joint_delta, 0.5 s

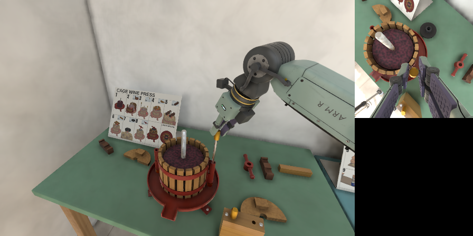R joints 66 108 -60 110 -66 84 9, 688 35 324, 31 31 -90, 70 -71 0, 17. Torso joints 611. Base. Camera 242 27 615, 82 26 -51, 30 -95 0

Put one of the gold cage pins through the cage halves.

R510473468541468469509483
